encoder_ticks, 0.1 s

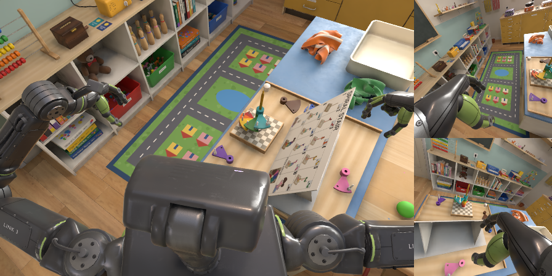R joints 123 99 -95 88 114 -89 -24, 347 -516 1079, -7 22 -97, 92 39 2, 62, tips 15 9 124, 24 85 125, 6 85 125, -10 40 66, -21 39 60. L joints 91 66 -53 121 88 -86 61, 424 215 1147, 0 -34 -94, -100 1 -1, 63, tips 15 -8 125, 24 -86 126, 6 -86 125, -10 -40 66, -21 -39 59. Torso joints 394. Base. Camera -59 -35 1713, 54 1 -84, -7 -100 -6
3443,3171,962,3044,3345,1034,1778,62,15,9,124,24,85,125,6,85,125,-10,40,66,-21,39,60,3080,2800,1446,3422,3054,1064,2746,63,15,-8,125,24,-86,126,6,-86,125,-10,-40,66,-21,-39,59,394,0,0,2048

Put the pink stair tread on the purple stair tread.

3474,3251,884,3092,3285,1094,1774,62,15,9,124,24,86,125,6,85,125,-10,40,66,-21,39,60,3079,2800,1446,3422,3053,1065,2746,63,15,-7,124,24,-86,126,6,-86,125,-10,-41,67,-21,-39,59,394,0,0,2048
